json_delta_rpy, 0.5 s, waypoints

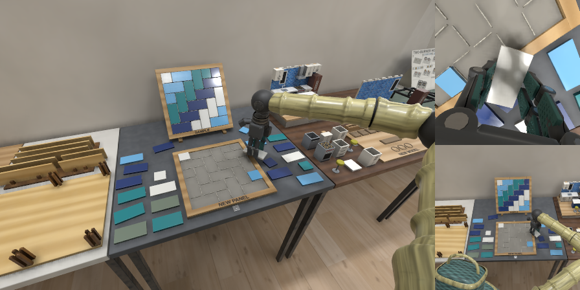R 746 -321 64, 0 0 -100, 70 -72 0, 47. Base. Camera 134 -19 623, 76 -16 -63, -21 -98 0

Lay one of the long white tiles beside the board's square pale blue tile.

{"arm": {"position": {"x": -19.7, "y": 30.9, "z": -7.9}, "rotation": {"roll": 0.5, "pitch": 0.1, "yaw": -22.0}, "grip": 0.34}}
